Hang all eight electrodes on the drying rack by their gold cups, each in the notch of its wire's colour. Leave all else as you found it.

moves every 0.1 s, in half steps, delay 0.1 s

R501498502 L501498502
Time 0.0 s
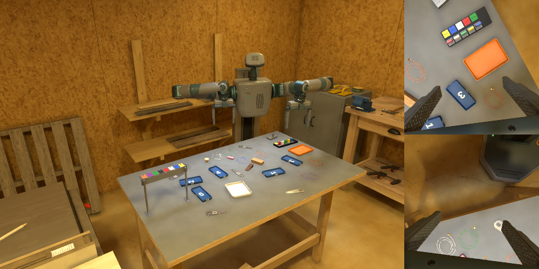C523 R535681729500600500599500511128e457628758 L650675684500600500599500511128e712618743

R498492499 L498492501
R493482489 L495482495498500501500
R480462472497504503500 L485460483492502500500
R466440451491510505500 L473434468484502500500
R450418431482522509500 L458408453470504498500
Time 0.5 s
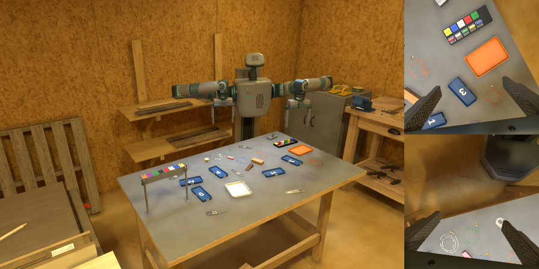C523 R532676725499600498600501509128e456627759 L648669681500600496599500510128e709615742

R440404417475532513500 L449388444458506497500e460440507
R433392407467540515500e512450507 L445376436449508497500e460434511
R432388403463542515500e514434515 L444370432445510496500e461436515
R432384403458544514500e515426523 L447376436449508497500e458446512
R429384401456544512500e515426525 L454386444458506497500e457454508
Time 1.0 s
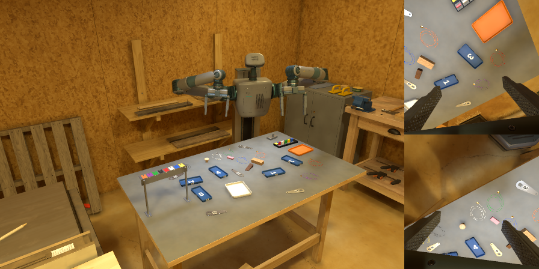C523 R517654704487597478597509479128e458616762 L636643667501592462600500504128e700601744

R429384401455542510500e516434520 L464410458471504500500
R429382401455540508500e518448512 L476438471483502498500
R435388408460534505500e519462501 L486464485
R442398417468526503500e521470494
R453420434478516502500
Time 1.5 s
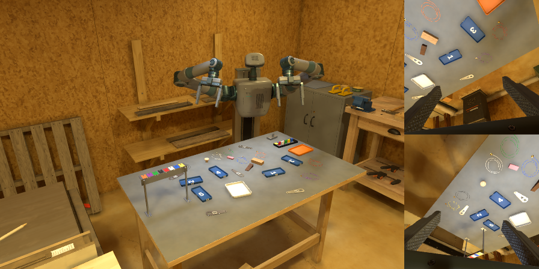C523 R502629683474586456587502451128e462604765 L630630660502587450600500503128e693596745

R469442455487508504500
R483464476 L503498503
hold
R499492498
hold
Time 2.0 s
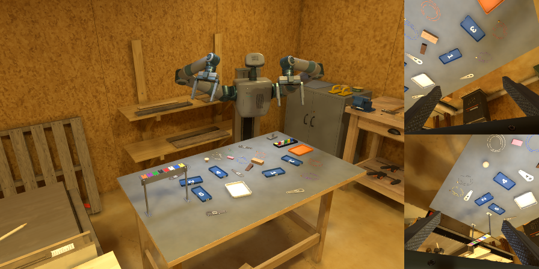C523 R497622676471583453585500448128e464602764 L630630660502587450600500503128e693596745

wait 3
R504496505 L503498503
L504496505
R505494505
L504496505
R503496503 L503498503
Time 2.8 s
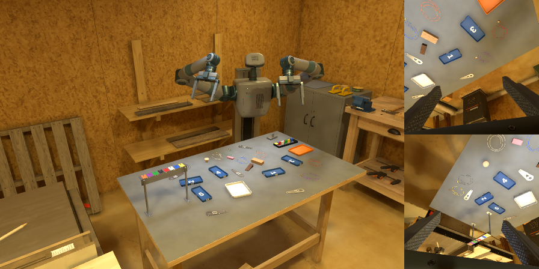C523 R498622677471583453585500448128e464602764 L630629661502587450600500503128e694596745

hold
hold
R508508508500500500460 L509508504501500502460
R516520514500500500460 L518522503501500502460
R531544523504494501460 L533546506503494503460
R546566533509488504460 L547570506506488507460
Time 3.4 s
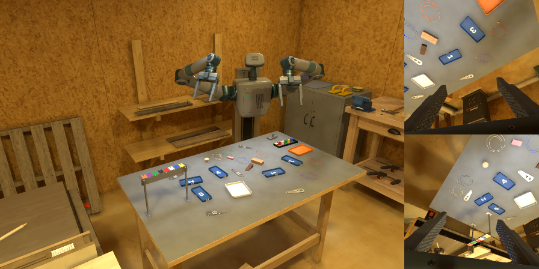C523 R499624678471583453585500448080e463603764 L632632661501587450600500503088e697598745

R560590544521474507460 L560594508514474515460
R568606552529462509479e496524485 L571610507522462521478e547558491
R571612555538450508500e499524482 L575618508529450523500e540560489
R572614557539444508500e502526479 L575620510531446523500e536562488
R572612557540442503500e503530474 L575622510530444519500e532566487
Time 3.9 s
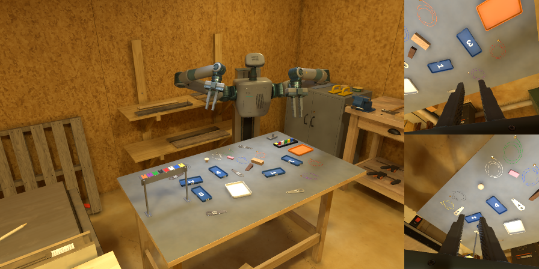C523 R512645687476589462595513472030e462609761 L646654662501593463595511529030e707610743

R571614555540440501500e507532471 L575622510530444517500e527568486
R571614555537438500500 L579620507529442515500e521566486
R571614555535438499500 L576620506530442512500e515568486
R571612555534438497500 L570624506529442509500e505570482
R571614553531438493500 L560626506529446507500e496572478
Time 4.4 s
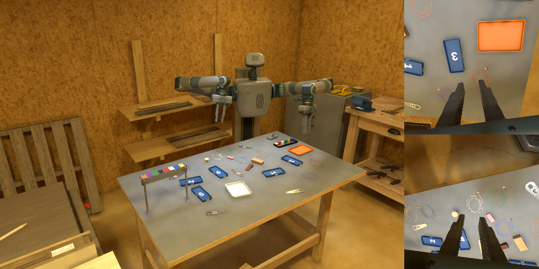C523 R528671699488597481596516523030e463616755 L662682663500599486572509569030e713624741

R565618548528438490500 L543620507522458504500e495568481
R558622544526442489500 L528608505515472502500e494560485
R543618534520456490500 L514580505506486500500
R529606523512470492500 L507552502502494499500
R514580513507484496500 L502524501
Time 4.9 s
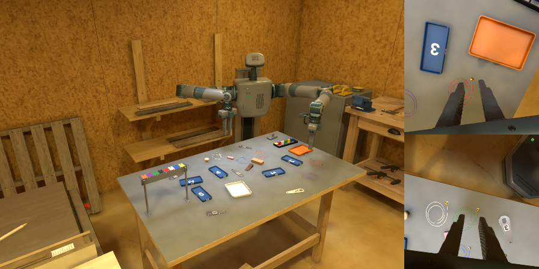C523 R540698708498600498578502562030e465628747 L670706664499600500551500586030e713636738

R506554507
R503526503
L501498504
R501500502
hold
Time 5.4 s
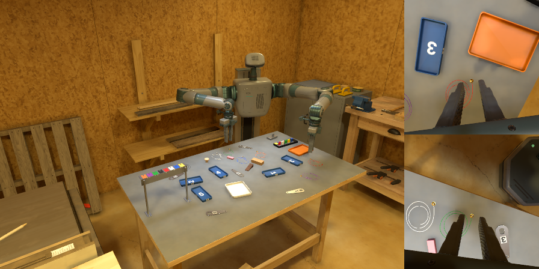C523 R542708709500600500575500566030e466631746 L670708664500600500551500586030e713637738

hold
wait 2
L500498500
R500498500 L498498501
hold
hold
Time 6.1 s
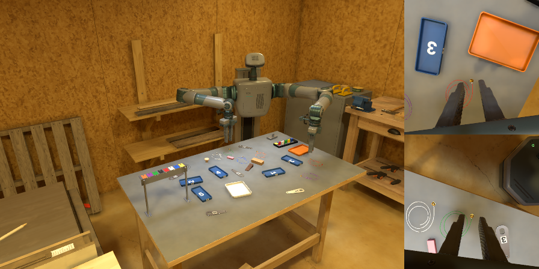C523 R541708709500600500575500566030e465631746 L670708664499600500551500586030e713637738

hold
L501506502500498500485
L501518502500496500500
L502538501500490500500
L502552501500486500500
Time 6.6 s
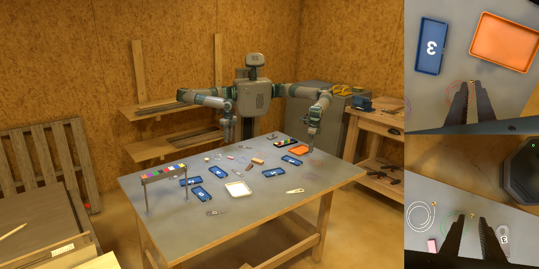C523 R541708709500600500575500566030e465631746 L670711663500600500549500587015e713638738

L502550501
L502538501499494498500
L500528500
L501524502
L501520502
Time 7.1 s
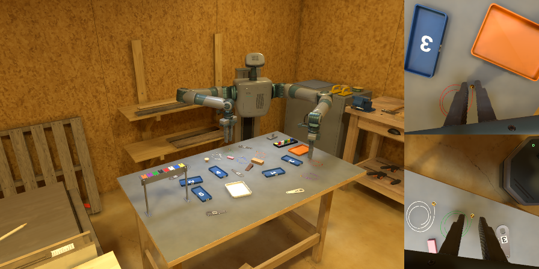C523 R541708709500600500575500566030e465631746 L670720663500600500544500590015e712644737

L502514501
hold
L501502502
L501500504
hold
hold
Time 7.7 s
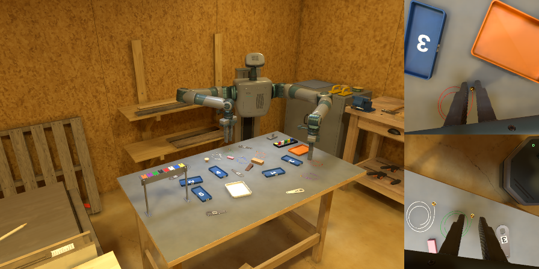C523 R541708709500600500575500566030e465631746 L670722663500600500544500590015e712645737

L501502502
L501504502
L501506502
hold
R501498502
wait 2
R502508501500500500496
R503520503
R505542505500500500496
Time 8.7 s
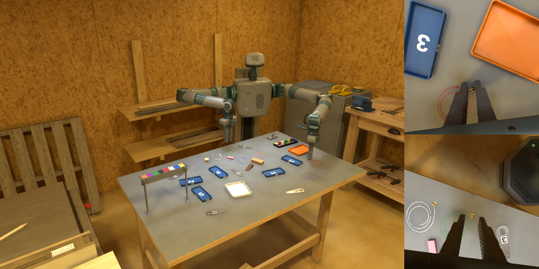C523 R541709709500600500575500566026e465632746 L670722663500600500544500590015e712645737

R505554505e507522488
R505552505498498501496e504520491
R505540503e502514493
R503530503500500500497
R502524501
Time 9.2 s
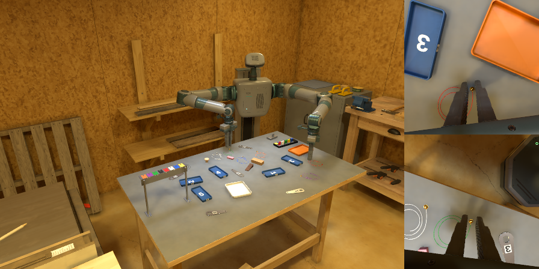C523 R542719710500600500575500567014e466636744 L670722663500600500544500590015e712645737

R501522502500500500500
R501518502
R501510502
R501506502500500500496 L501506502501500502496
hold
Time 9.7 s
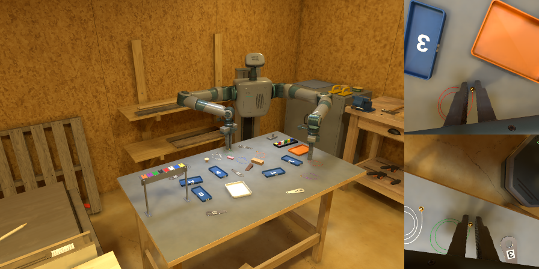C523 R542722710500600500575500566011e466638744 L670722663500600500544500590015e712645737

R500506500500500500497 L501506502500500500497
hold
L501508504502500499497
hold
R500506500500500500497
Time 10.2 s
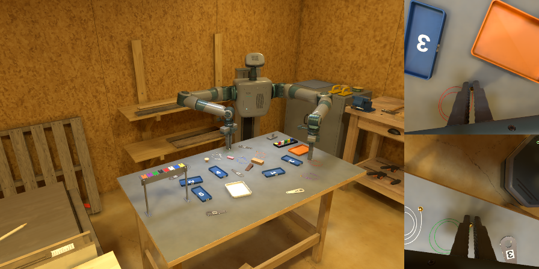C523 R542722710500600500575500566009e466638744 L670722663500600500544500590009e712645737

hold
hold
L501492502e496494499
R500504500 L501474502500500500500e496480499
R500492500 L501436504500506500500
R500474500498502501500 L501400504498514501500
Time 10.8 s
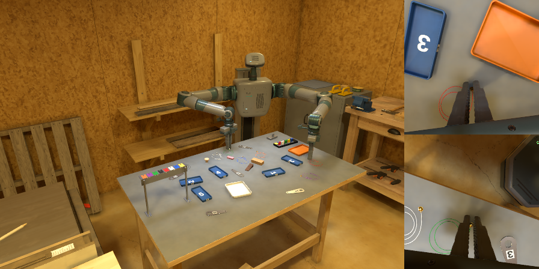C523 R542722710500600500575500566009e466638744 L670720663500600500545500589009e712642737

R500436500498508499500 L500372506496534499500
R501400504496518499500 L500366508493554498500
R503382503495538497500e498444515 L499376511493570496500e499440513
R505384503493560498500 L499394511493578496500e501448512
R504398501493574496500 L501410510492580494500e504456513
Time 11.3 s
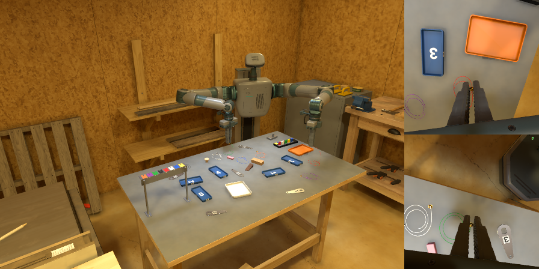C523 R542705710501600497584501554009e465629748 L670694664501600495573503569009e714629741

R506414498491580496500 L501418510492582494500e506464513
R504424499490580494500 L501420510492582492500
R506428498490580492500 L499420511491580490500
R505428496489580491500 L498422509490580488500
R505430496490582488500e504464513 L496422509490580488500
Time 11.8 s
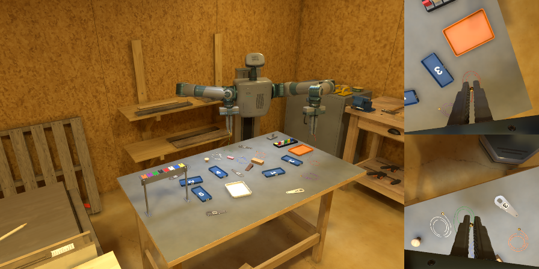C523 R543687709501599489600498496009e465620751 L670676666501599488599500513009e717621744

R505430495490580486500e502462516 L498422509490580486500
R505428495490580486500 L498422509492580486500
R504428493491580484500 L498420509491580484500e495462512
R506428492491580484500 L498420509491580482500
R504430491491578482500 L496420507490580480500
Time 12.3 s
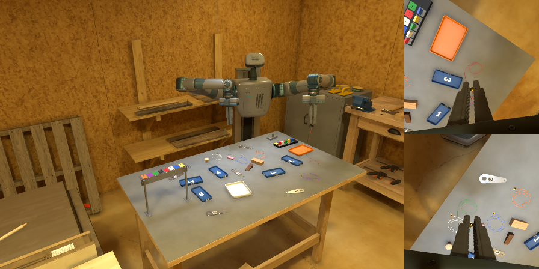C523 R544671707503598481578486439009e465612755 L669658667502598480587488453009e717613748

R504428491490578480500e508464514 L498420507492578479500
R504428491490578478500e507464517 L496420507492578479500
R503428489490578478500e509462516 L496420507492578477500
R501428489491578475500e509466516 L494420508491578475500
R501428489491578475500 L492420510493578473500
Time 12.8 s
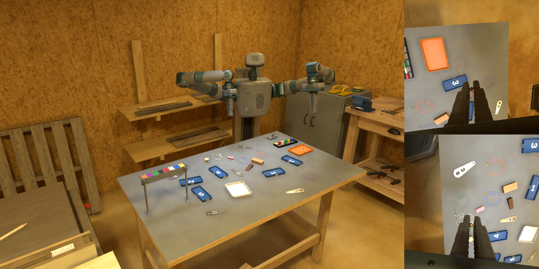C523 R545656705504596472527472408009e466604759 L668641668503596472542473413009e715605750

R501428489491576474500 L489420511493578473500
R502428491490576472500 L485422514492576471500
R500426492490576470500 L484424517492576471500e485464513
R499426490491576469500 L477426523491576469500e483462515
R497428488491574469500e512466520 L473428528493576469500
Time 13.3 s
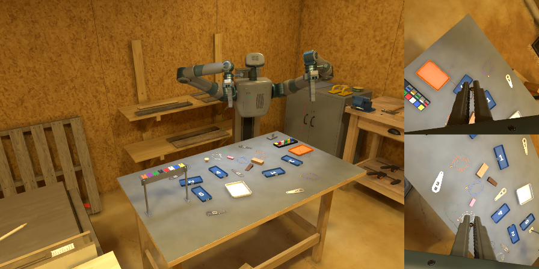C523 R545640702505593463464467413009e468597763 L665624671504593464480465408009e712597753

R499428488493574467500e512466520 L467434532493574467500
R498428486490574465500e512468520 L465438537493574467500
R498428484492572463500e513470515 L459442540492574465500
R496424478489572461500 L455450548492572465500
R496416470489570461500 L448454554492572463500e489458526
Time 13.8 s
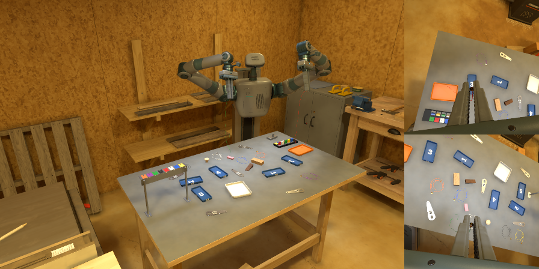C523 R544624698506589455416480449009e470590768 L657610678505590456426474438009e709590757

R497404451488562464500 L437462565491570461500e486454531
R497398428485552467500 L426464578491566461500e481454530
R495412408485534477500 L410474595489552468500e475460523
R497436399489516489500 L401484606489536476500e468460519
R499466413493504498500 L401492606490520488500e462450529
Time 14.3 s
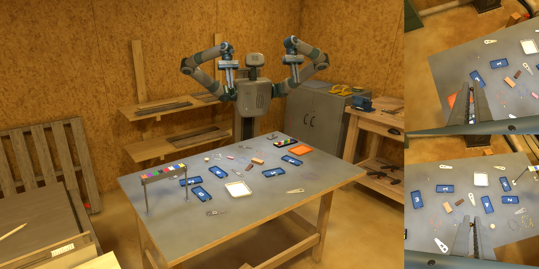C523 R543604684507583445401500488009e477583766 L640602694507584446402497482009e705580763

R499484438494500502500 L411496599495508495500e461444538
R500496469 L434498576e465454532
R501496489 L457498553
L479500529
hold
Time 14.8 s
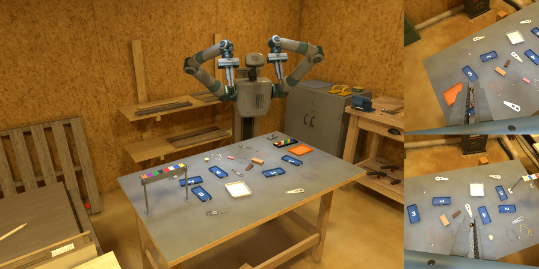C523 R542601673507582443401500489009e481583763 L624602712507582443401500488009e698571769

hold
hold
hold
hold
R501498504
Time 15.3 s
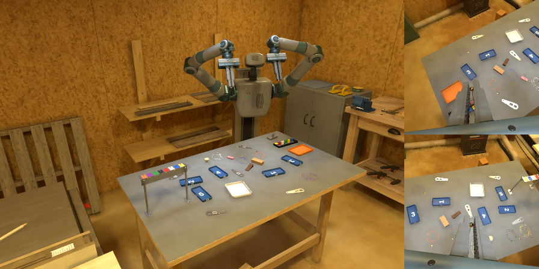C523 R543602673506582443401500488009e481583763 L624602712507582443401500488009e698571769

L503498503
hold
R503498503
hold
hold
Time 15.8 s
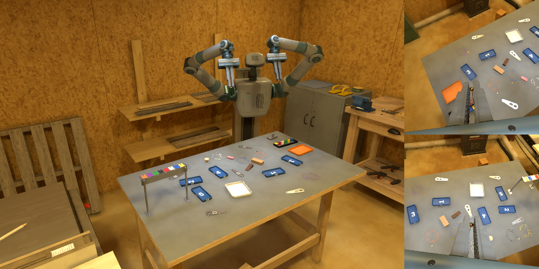C523 R542602673507582443401500488009e481583763 L624602712507582443401500488009e698571769

hold
hold
B500498501
B500493502
B501488503
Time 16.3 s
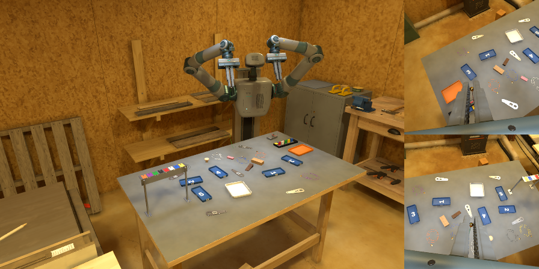C523 R543602673507582443401500488009e480583762 L624602712507582443401500488009e697571769

B501483504
B501478505
B501472507
B502467509
B502463510
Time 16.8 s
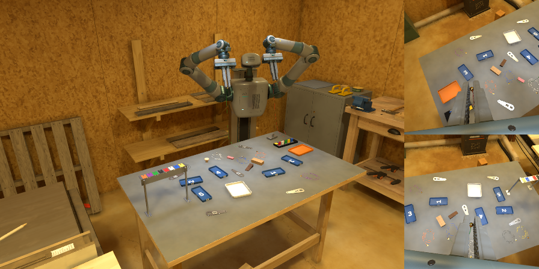C523 R535602670508582443401500486009e469583757 L615602711508582443401500486009e686571769

B502459511
B503454512
R499498504 B503450513
B503446514
B503443515
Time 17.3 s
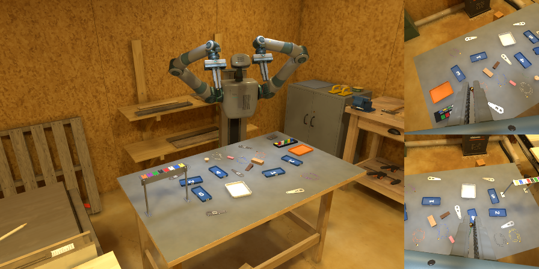C523 R519602663510582443402500482009e448583747 L597602707510582444402500482009e665571769

B504439515
B504436516
B504434517
B504432518
B504429519
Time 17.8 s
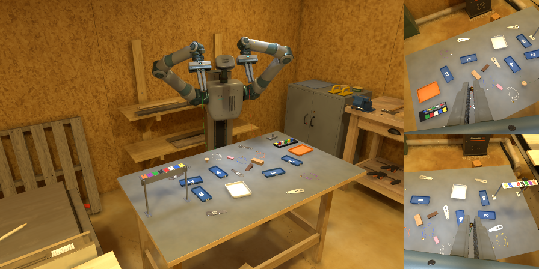C523 R496602652514582444403500476009e420583731 L572602701514582444403500476009e635571767

B505427519
B505426519
B505425519
B505425520
B505425520
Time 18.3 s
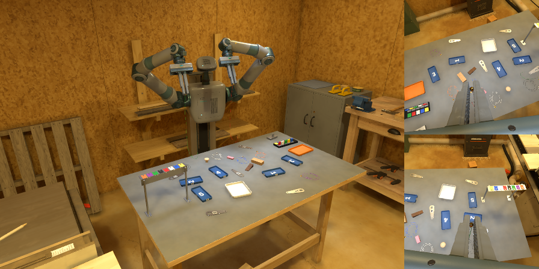C523 R471602637518582445405500469009e390583711 L543602692518582446405500469009e602571762

B504425519
B504425519
B505426519
B505427519
B504429518
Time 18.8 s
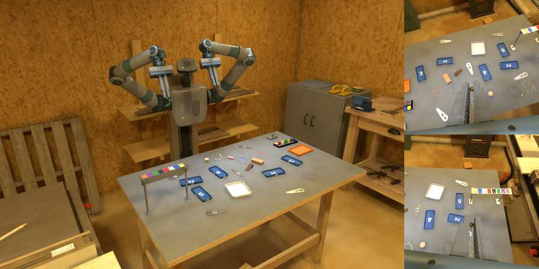C523 R447602621522582446407500462009e361583688 L514602680522582447408500462009e568571754

B504431518
B504433518
B504436517
B504439516
B504442515
